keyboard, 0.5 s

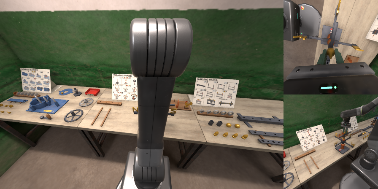R 98 444 514, 0 100 -1, -23 1 97, 27. Base. Head 7 38. Camera 736, 0 61 79, 100 0 0

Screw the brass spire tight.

> e59 l1 x12
